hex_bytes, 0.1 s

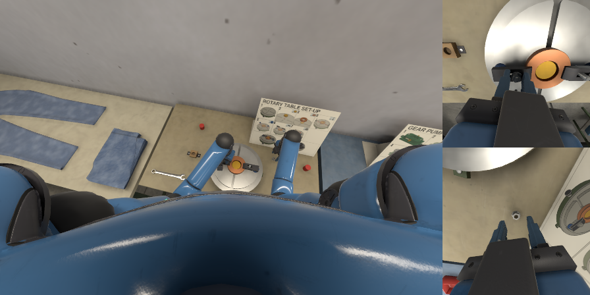R 336 834 335, 0 100 -1, -21 1 98, 45. L 16 769 285, 0 100 1, 91 0 -42, 27. Base. Camera 890, 0 91 42, 100 0 0

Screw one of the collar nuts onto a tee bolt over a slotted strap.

8008008008008008008628008008007F8805576B65800800800
